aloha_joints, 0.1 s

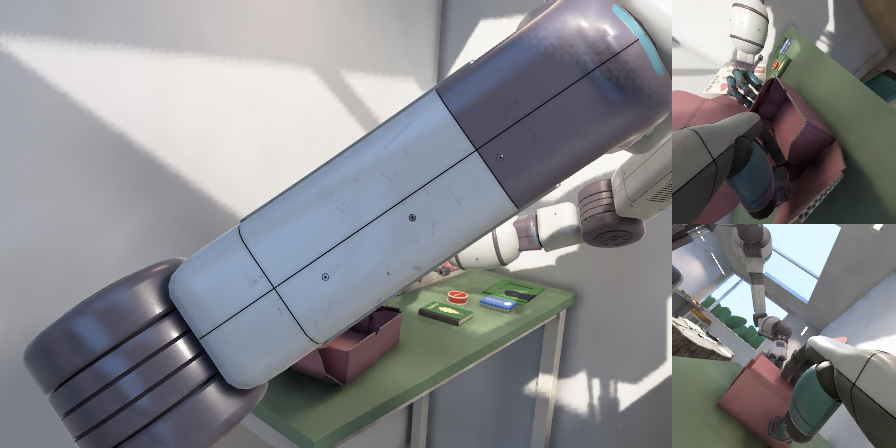R joints 48 36 -53 62 142 -82 -112, 632 -135 876, -6 74 -67, -22 64 73, 65, tips 21 15 153, 30 101 155, 6 101 155. L joints 45 46 -66 109 41 -41 -22, 601 81 837, 43 8 -90, -25 97 -3, 0, tips 24 -47 132, 28 -65 136, 9 -56 79. Torso joints 564. Base. Camera -67 669 1267, 69 -69 -21, -70 -71 3
[0.787, 0.799, -1.155, 1.901, 0.710, -0.718, -0.377, 0.00, 0.024, -0.047, 0.132, 0.028, -0.065, 0.136, 0.009, -0.056, 0.079, 0.837, 0.627, -0.931, 1.075, 2.471, -1.425, -1.955, 0.55, 0.021, 0.015, 0.153, 0.030, 0.101, 0.155, 0.006, 0.101, 0.155, 0.564, 0.000, 0.000, 0.000]

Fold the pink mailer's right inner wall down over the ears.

[0.786, 0.796, -1.159, 1.894, 0.707, -0.717, -0.380, 0.00, 0.028, -0.067, 0.121, 0.033, -0.044, 0.121, 0.009, -0.056, 0.078, 0.833, 0.610, -0.947, 1.087, 2.476, -1.394, -1.960, 0.55, 0.022, 0.015, 0.153, 0.030, 0.102, 0.155, 0.006, 0.101, 0.155, 0.564, 0.000, 0.000, 0.000]
